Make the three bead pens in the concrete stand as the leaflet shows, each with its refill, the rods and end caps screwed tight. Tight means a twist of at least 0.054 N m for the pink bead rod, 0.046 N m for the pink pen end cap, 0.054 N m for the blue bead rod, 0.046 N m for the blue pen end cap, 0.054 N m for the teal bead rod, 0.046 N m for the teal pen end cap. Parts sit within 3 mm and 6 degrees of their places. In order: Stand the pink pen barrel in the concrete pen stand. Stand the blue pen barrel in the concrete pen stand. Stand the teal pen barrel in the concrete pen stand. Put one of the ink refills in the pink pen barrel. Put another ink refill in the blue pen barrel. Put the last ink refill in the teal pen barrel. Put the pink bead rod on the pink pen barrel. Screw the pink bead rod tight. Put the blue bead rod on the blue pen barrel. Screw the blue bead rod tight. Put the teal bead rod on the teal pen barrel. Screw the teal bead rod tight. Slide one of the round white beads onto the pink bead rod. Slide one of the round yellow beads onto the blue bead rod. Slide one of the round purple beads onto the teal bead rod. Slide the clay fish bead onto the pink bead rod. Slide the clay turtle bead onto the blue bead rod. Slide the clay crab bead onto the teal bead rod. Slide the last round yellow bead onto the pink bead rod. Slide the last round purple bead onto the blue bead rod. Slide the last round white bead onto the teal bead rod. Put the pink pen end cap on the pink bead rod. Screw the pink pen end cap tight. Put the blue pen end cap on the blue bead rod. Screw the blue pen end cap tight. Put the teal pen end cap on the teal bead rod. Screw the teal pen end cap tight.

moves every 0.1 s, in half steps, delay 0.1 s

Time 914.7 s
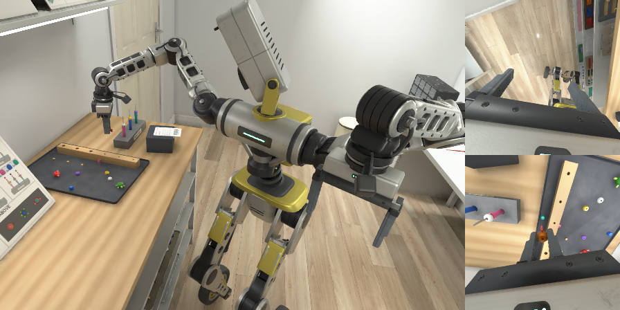C531 R391657534500600500533500406019e454581563 L557596355500600500419500558110e613561396

R506488525500462500500
R506486525500462500500
R508486525500462500500
R508488525500462500500
R506488527502462500500
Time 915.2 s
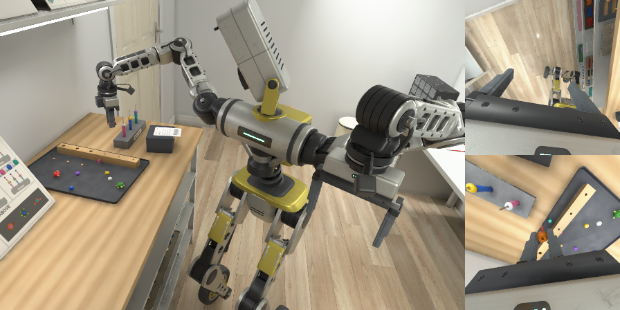C531 R393654540500600500561500421019e459581566 L557596355500600500419500558110e613561396

R506486527502462500500
R508486525500462500500
R508486525500464500500
R506488525500464500500e515510511
R506488525500462498500e513512511
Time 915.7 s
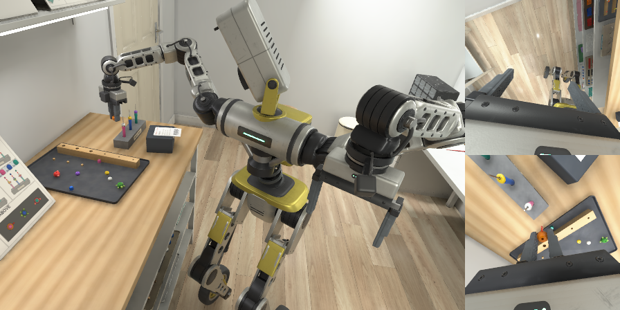C531 R395650548500600500586500449019e463582569 L557596355500600500419500558110e613561396

R508488525500462498500
R508486525500462500500
R506486525500462500500
R506486525500462500500
R506488525500462500500
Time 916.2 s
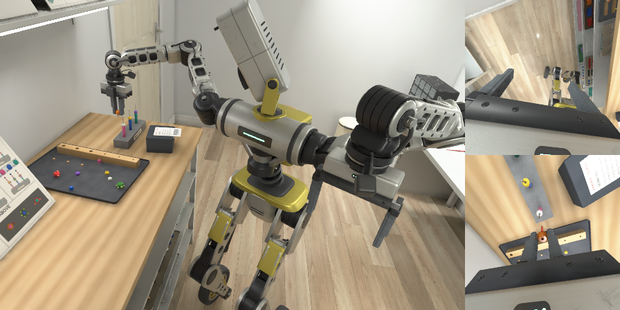C531 R396647554500600500598500479019e467583571 L557596355500600500419500558110e613561396

R507488523500464500500
R507492521500468500500
R504506516500478500500
R502516508500490500500
R500514502
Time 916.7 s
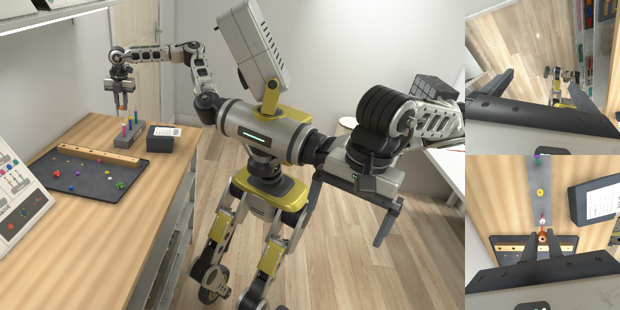C531 R398646559500600500600500505019e469585572 L557596355500600500419500558110e613561396

hold
hold
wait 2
R500510498
R500520498
R500524500
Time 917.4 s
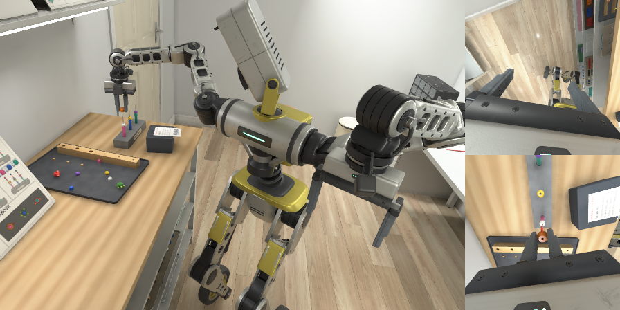C531 R398648559500600500600500506019e468586572 L557596355500600500419500558110e613561396

R500520500
R500514500
R500512500
hold
hold
